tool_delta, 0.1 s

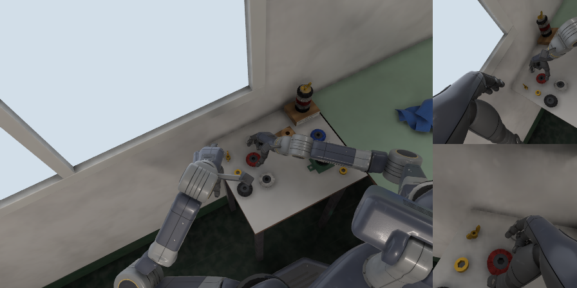R 8 1192 605, -47 87 -16, -31 0 95, 50, tips 15 2 125, 15 91 125, 6 44 74, -10 40 66, -21 39 59. L -94 908 407, 0 100 0, -7 0 -100, 96, tips 15 12 123, 21 -106 124, 4 -106 125, -13 -107 122, -28 -104 102. Base. Camera 1247, -10 87 48, 99 11 0

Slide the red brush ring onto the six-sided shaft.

R497501506500500500498t500502500i500497500m500500499r500500499l500500500 L500500500 B500500500
